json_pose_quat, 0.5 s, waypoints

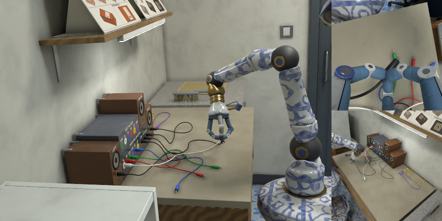R 377 -7 95, -18 52 -84, 69 68 27, 1, tips 0 -9 132, 6 3 129, -7 6 133. Base. Camera 58 1396 687, 35 -89 -30, -94 -34 -8
{"arm": {"position": [0.377, -0.007, 0.095], "rotation": [0.184, -0.338, -0.897, -0.219], "gripper": 0.001, "thumb": [0.000, -0.009, 0.132], "index": [0.006, 0.003, 0.129], "middle": [-0.007, 0.006, 0.133]}, "base": [0.000, 0.000, 0.000]}

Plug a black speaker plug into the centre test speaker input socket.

{"arm": {"position": [0.460, -0.035, 0.161], "rotation": [0.124, -0.603, -0.740, -0.271], "gripper": 0.000, "thumb": [0.000, 0.000, 0.126], "index": [-0.002, -0.001, 0.124], "middle": [0.006, -0.004, 0.122]}}
